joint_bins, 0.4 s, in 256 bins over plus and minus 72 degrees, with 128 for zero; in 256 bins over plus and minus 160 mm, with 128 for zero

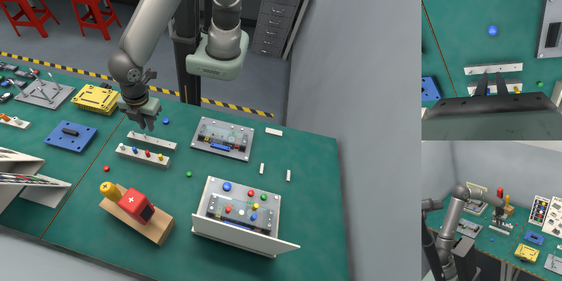R joints 86 37 -27 101 21 47 -32, -101 -505 913, 0 0 -100, 100 -1 0, 18. Torso joints 520. Base. Camera 184 -849 1440, -11 55 -83, 97 26 4

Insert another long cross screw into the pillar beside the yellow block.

133 136 131 126 132 122 123 41 128 128 128 128
